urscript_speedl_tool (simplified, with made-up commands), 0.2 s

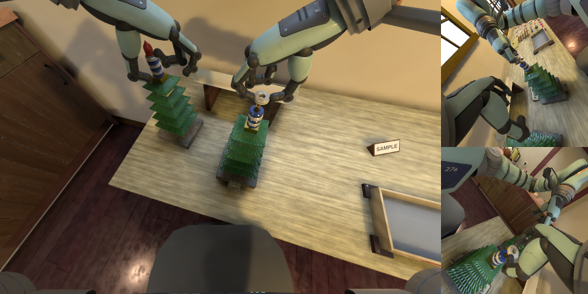R 60 165 166, -2 100 0, -99 -2 11, 11, tips 15 23 90, 15 55 92, 5 37 53. L -81 158 202, 0 100 0, -97 0 -24, 30, tips 12 -10 91, 13 -69 91, 5 -37 62. Base. Head 0 46. Camera 452, 0 89 46, 100 0 0

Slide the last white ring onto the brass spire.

right: speedl(in_tool([-0.002, 0.000, 0.036, 0.00, -0.02, 0.00]), a=5)
right: rq_move(255)
right: set_thumb([0.000, 0.000, 0.000])
right: set_index([0.000, 0.000, 0.000])
right: set_middle([0.000, 0.000, 0.000])
left: speedl(in_tool([0.000, 0.000, 0.000, 0.00, 0.00, 0.00]), a=5)
left: rq_move(160)
left: set_thumb([0.000, 0.000, 0.000])
left: set_index([0.000, 0.000, 0.000])
left: set_middle([0.000, 0.000, 0.000])
set_base([0.000, 0.000, 0.00])
set_head([0.00, 0.00])
